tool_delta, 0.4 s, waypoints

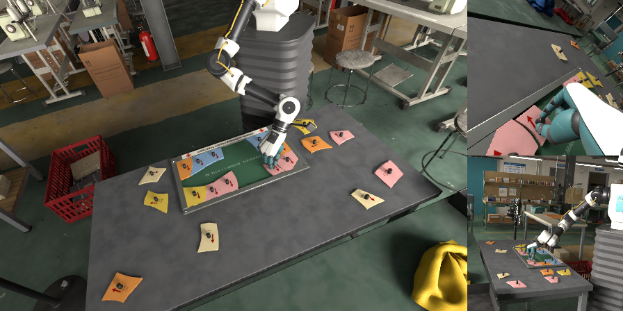R 62 703 602, -3 100 -3, -69 -5 -73, 1, tips 15 35 125, 16 58 126, 6 44 66, -10 42 58, -22 41 53. Base. Camera 737, -9 72 69, 99 13 0

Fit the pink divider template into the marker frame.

R505497503500500500499t501508498i501491497m500500500r500500500l501500500 B500500500
